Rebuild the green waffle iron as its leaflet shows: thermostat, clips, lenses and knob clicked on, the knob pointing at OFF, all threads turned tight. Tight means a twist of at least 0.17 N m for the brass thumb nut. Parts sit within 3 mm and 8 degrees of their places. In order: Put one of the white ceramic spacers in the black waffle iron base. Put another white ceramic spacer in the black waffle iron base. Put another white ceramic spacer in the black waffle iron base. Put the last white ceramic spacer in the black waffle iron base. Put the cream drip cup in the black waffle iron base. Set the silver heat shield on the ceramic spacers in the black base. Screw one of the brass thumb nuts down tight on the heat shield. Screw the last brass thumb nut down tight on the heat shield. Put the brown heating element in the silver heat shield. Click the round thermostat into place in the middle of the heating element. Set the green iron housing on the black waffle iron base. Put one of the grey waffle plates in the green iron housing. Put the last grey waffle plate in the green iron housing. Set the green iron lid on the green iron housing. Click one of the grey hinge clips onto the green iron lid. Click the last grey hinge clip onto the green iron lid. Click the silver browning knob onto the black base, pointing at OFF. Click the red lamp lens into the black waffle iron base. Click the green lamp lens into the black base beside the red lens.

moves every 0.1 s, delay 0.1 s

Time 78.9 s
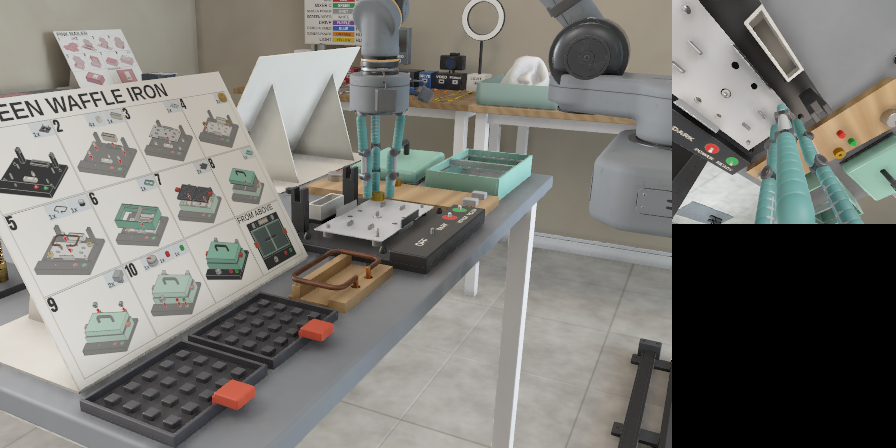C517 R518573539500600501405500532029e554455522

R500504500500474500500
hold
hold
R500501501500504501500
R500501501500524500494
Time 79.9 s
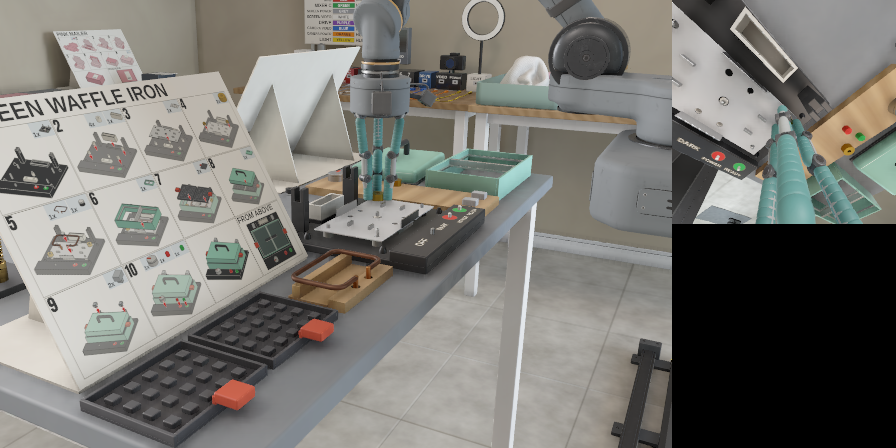C517 R519574539500600500421500561024e553455522

R500501501500558500500
R500501501500557500500
R500501501500557500500
R500501501500557499500
R500501501500557499500
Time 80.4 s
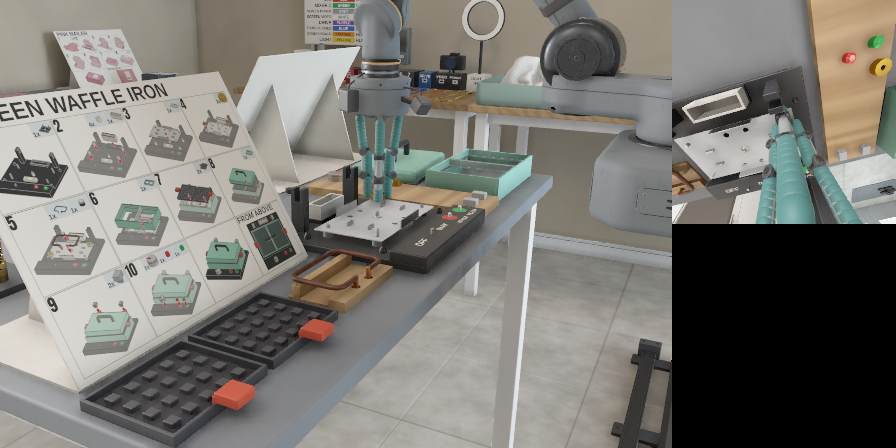C517 R519574539500600500514500599024e552455521

R500501501500557500500
R500501500501557500500
R500501500501556500500
R500501500500556500500
R500500500500557500500
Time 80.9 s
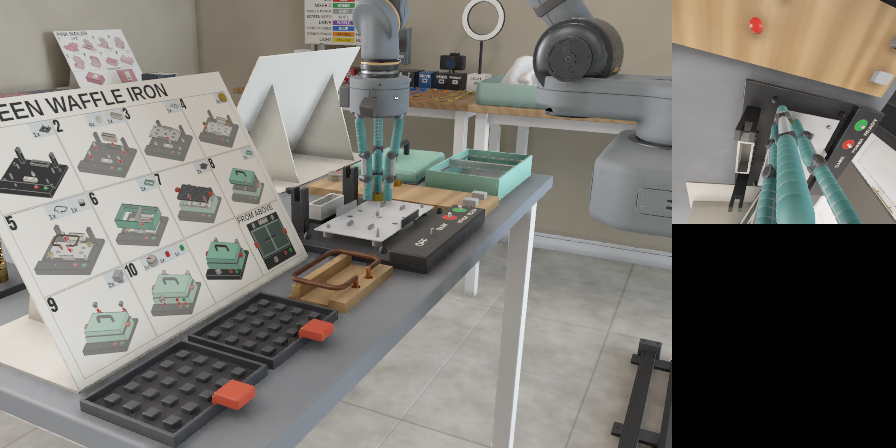C517 R518574539500600500589500546024e550455518

R500500500500557500500
R500500500500557500500
R500501500500557499500
R500501500500557499500
R500500500500557500500
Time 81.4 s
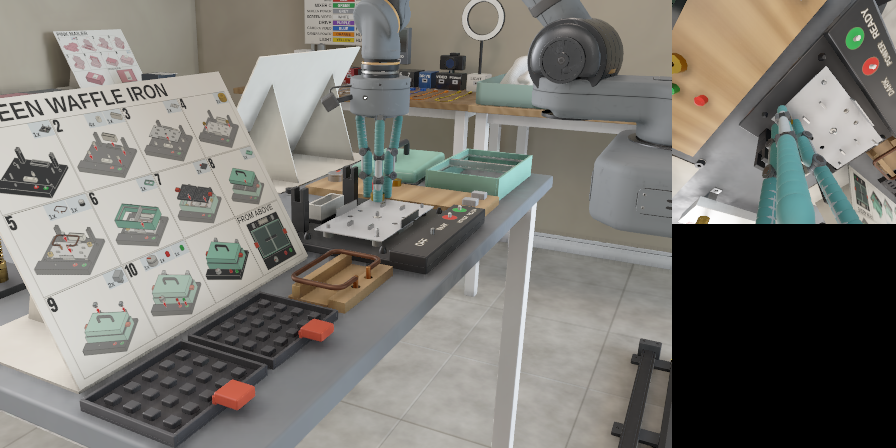C517 R518574539500600500584500445024e549455516

R500500500501557500500
R500500500500556499500
R500500500500556499500
R500500500500557500500
R500500500500553500500
